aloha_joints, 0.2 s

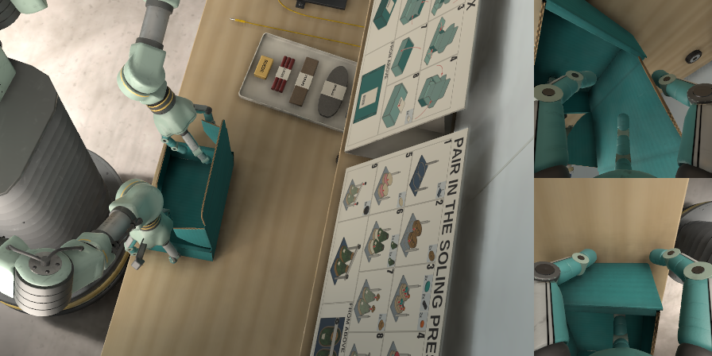R joints 97 13 -124 99 -116 73 90, 486 -68 23, 11 -10 -99, -91 39 -14, 79, tips 0 -45 147, 39 23 147, -48 20 146. L joints 104 40 -113 127 -145 80 148, 510 150 159, 51 -9 -85, 25 97 5, 76, tips 0 48 147, 39 -23 147, -40 -22 147. Torso joints 339. Base. Camera 804 -391 1593, -8 34 -94, 94 33 4
[1.812, 0.701, -1.964, 2.215, -2.535, 1.400, 2.574, 0.54, 0.000, 0.048, 0.147, 0.039, -0.023, 0.147, -0.040, -0.022, 0.147, 1.687, 0.220, -2.165, 1.720, -2.027, 1.281, 1.579, 0.55, 0.000, -0.045, 0.147, 0.039, 0.023, 0.147, -0.048, 0.020, 0.146, 0.339, 0.000, 0.000, 0.000]

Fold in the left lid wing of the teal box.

[1.880, 0.600, -2.042, 2.181, -2.439, 1.374, 2.292, 0.51, 0.000, 0.042, 0.147, 0.039, -0.023, 0.147, -0.039, -0.023, 0.147, 1.676, 0.197, -2.182, 1.700, -2.036, 1.294, 1.588, 0.62, 0.000, -0.045, 0.147, 0.040, 0.023, 0.146, -0.061, 0.023, 0.148, 0.339, 0.000, 0.000, 0.000]
